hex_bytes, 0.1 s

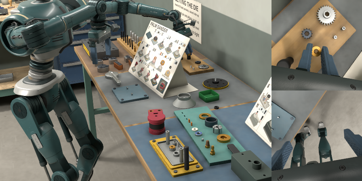R -176 569 1732, 0 100 0, -40 0 -92, 110. L 244 745 2270, 33 90 -29, -66 0 -75, 19. Base. Camera 832, -2 39 92, 100 6 0

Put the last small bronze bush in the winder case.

80080080080080080000086E7EF734800800800FF9800800800
